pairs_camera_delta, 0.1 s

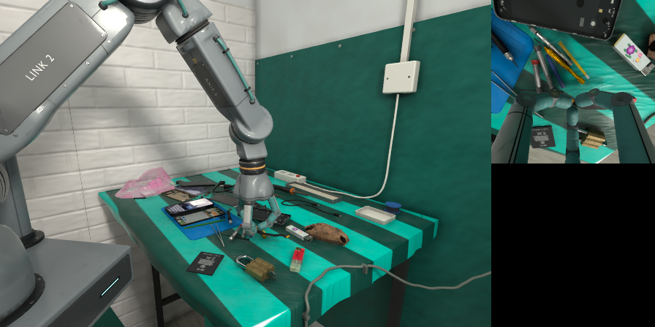R 24 162 619, 5 97 25, 65 16 -74, 9, tips 0 -11 132, 12 6 133, -12 6 133. Camera 1077, -1 -97 -22

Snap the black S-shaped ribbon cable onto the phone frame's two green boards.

position x=-15 y=-26 z=+2 rotation rx=+2.9 ry=-7.4 rz=-8.1 grip=-9 thumb thumb_x=+0 thumb_y=+1 thumb_z=-1 index index_x=-4 index_y=-1 index_z=-1 middle middle_x=+3 middle_y=-1 middle_z=-2
